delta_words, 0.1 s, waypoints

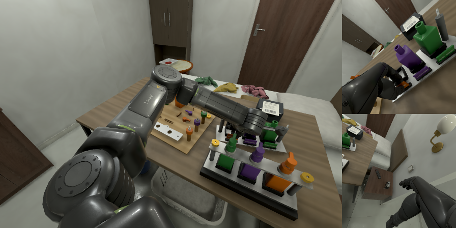R 483 207 -149, 0 100 0, 81 0 59, 96, tips 15 -12 123, 21 106 124, 4 106 125, -13 107 122, -28 104 102. L 278 496 453, -8 99 10, -30 7 -95, 0, tips 15 -39 124, 23 -54 125, 6 -53 125, -10 -43 56, -22 -42 51. Base. Head 54 37. Camera 1397, -2 62 78, 100 3 0

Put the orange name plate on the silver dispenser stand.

R right 0 tipaway 0t500500500 L right 1 down 5 tipaway 0 open 1t501490497i500505498m500504498r500500500l501501501 B500500500 E497500
